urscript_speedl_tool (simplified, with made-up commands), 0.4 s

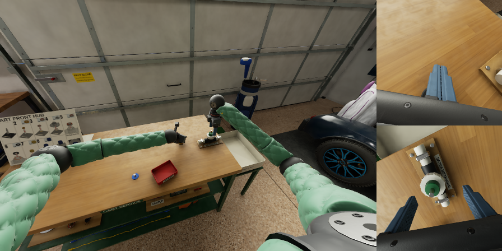R 166 556 654, 0 100 0, 11 0 -99, 79. L -36 661 689, 37 66 66, 87 1 -49, 0. Head -14 38. Camera 697, 0 62 78, 100 0 0

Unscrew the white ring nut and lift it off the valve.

right: speedl(in_tool([-0.007, -0.031, 0.128, -0.01, 0.00, 0.00]), a=5)
right: rq_move(97)
left: speedl(in_tool([-0.020, -0.005, -0.097, 0.01, 0.01, -0.03]), a=5)
left: rq_move(103)
set_head([0.00, 0.00])
